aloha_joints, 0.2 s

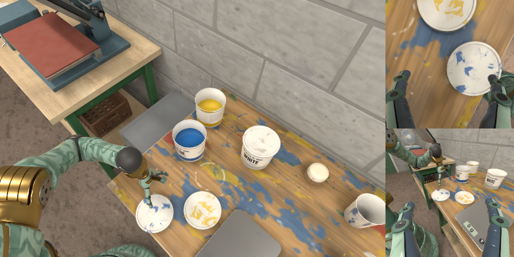R joints 46 36 -21 96 121 -87 31, 382 -82 1125, -19 95 -25, 97 22 7, 83, tips 0 -49 96, 0 49 97. L joints -8 47 12 139 54 -99 97, 287 249 959, 32 -12 -94, -41 -91 -2, 83, tips 0 53 94, 0 -53 95. Torso joints 430. Camera 401 -22 1684, -1 56 -83, 100 -2 -2
[-0.139, 0.827, 0.205, 2.434, 0.945, -1.728, 1.688, 1.00, 0.000, 0.053, 0.094, 0.000, -0.053, 0.095, 0.803, 0.634, -0.373, 1.681, 2.118, -1.513, 0.537, 1.00, 0.000, -0.049, 0.096, 0.000, 0.049, 0.097, 0.430]

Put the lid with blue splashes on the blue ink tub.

[-0.148, 0.822, 0.191, 2.446, 0.936, -1.723, 1.683, 1.00, 0.000, 0.068, 0.084, 0.000, -0.068, 0.084, 0.803, 0.634, -0.373, 1.681, 2.118, -1.513, 0.537, 1.00, 0.000, -0.049, 0.096, 0.000, 0.049, 0.097, 0.430]
